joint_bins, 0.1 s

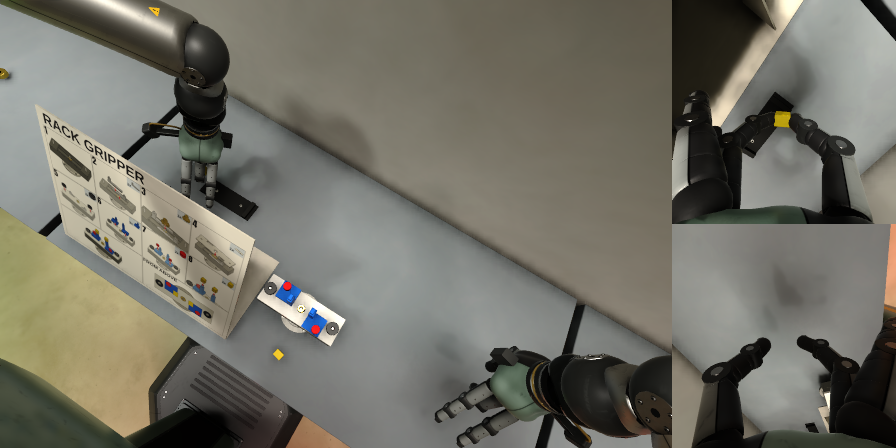R joints 115 77 -125 119 -79 0 -35, 403 -418 1003, -1 0 -100, -96 27 1, 30, tips 0 -25 145, 23 103 129, 0 23 147, -23 103 129. L joints 100 32 -124 100 -74 5 9, 482 259 937, -12 21 -97, 84 54 1, 11, tips 0 13 144, 23 -87 141, 0 -16 146, -23 -83 143. Torso joints 828. Base. Camera 274 -121 1582, 37 10 -93, 51 -85 11

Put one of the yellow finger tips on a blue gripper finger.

128 128 128 128 128 128 128 60 128 128 128 128 128 128 128 128 128 128 128 128 133 113 125 123 132 137 131 1 128 128 128 128 128 128 128 128 128 128 128 128 128 128 128 128
